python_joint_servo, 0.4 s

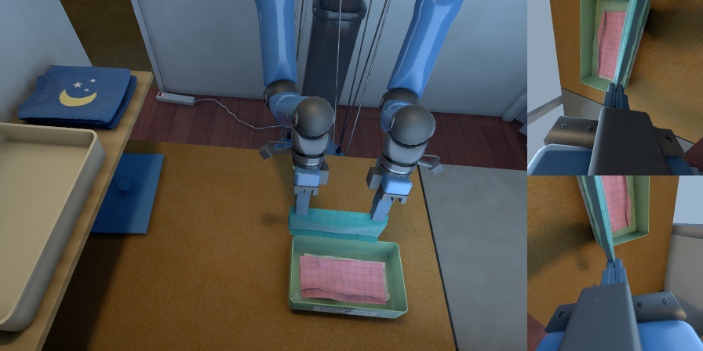R joints -15 27 105 -5 -111 -79, 608 -98 201, 38 1 -93, 93 1 38, 3. L joints -17 28 104 -4 -111 -76, 607 74 201, 36 -4 -93, -93 -1 -36, 2. Torso joints 661. Base. Camera 969 -161 862, -55 -4 -83, -9 100 2
right.servo_j([-0.255, 0.475, 1.836, -0.093, -1.930, -1.373])
right.gripper.move(0.003)
left.servo_j([-0.289, 0.491, 1.810, -0.069, -1.931, -1.320])
left.gripper.move(0.002)
torso.move(0.661)
base.move(0.000, 0.000, 0.000)

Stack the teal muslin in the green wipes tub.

right.servo_j([-0.262, 0.734, 1.378, -0.071, -1.784, -1.341])
right.gripper.move(0.000)
left.servo_j([-0.193, 0.718, 1.408, -0.047, -1.812, -1.393])
left.gripper.move(0.000)
